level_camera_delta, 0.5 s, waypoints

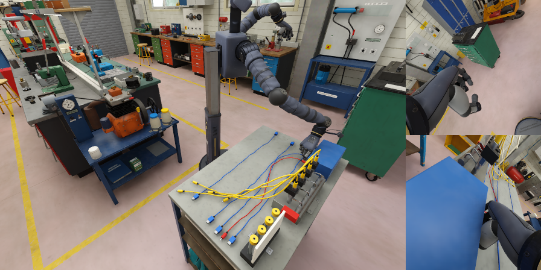R 583 777 806, 1 100 -1, -78 0 -63, 0, tips 15 41 105, 17 68 109, 9 33 83, -10 43 56, -22 41 51. L 563 260 1449, 0 100 -1, -98 0 -19, 13, tips 17 -27 106, 17 -67 107, 6 -43 74, -10 -40 66, -21 -39 60. Base. Camera 807, -3 59 81, 100 4 0

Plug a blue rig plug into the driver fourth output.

R497500502501500501500t507522481i509463471m497511517r500500500l500500500 L505501494500500500501t500500500i500500500m500500500r500500500l500500500 B500500500
